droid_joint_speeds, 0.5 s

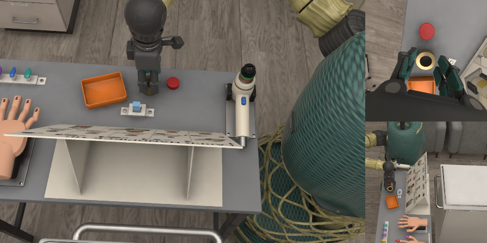R joints 110 37 90 116 110 94 -105, 602 -39 51, 0 1 -100, -7 100 1, 51. Torso joints 395. Camera 489 485 844, 2 -46 -89, -99 -11 4

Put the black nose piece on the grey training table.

[0.20, 0.04, 0.18, 0.20, 0.31, 0.10, 0.24, 0.57, 0.001]
